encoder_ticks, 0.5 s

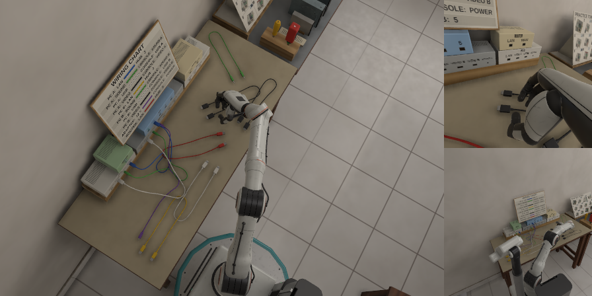R joints 67 39 72 33 58 -55, 501 -602 32, 33 31 -89, 71 -71 1, 16, tips 24 41 155, 25 93 157, 9 62 105, -14 57 94, -30 55 85. Torso joints 375. Base. Camera 135 172 1973, 13 -31 -94, -85 -52 6
2816,2488,2872,2424,2703,1421,16,24,41,155,25,93,157,9,62,105,-14,57,94,-30,55,85,375,0,0,2048

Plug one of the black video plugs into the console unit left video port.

2806,2495,2885,2464,2698,1358,15,24,41,155,25,93,156,9,62,105,-14,57,93,-30,55,84,375,0,0,2048
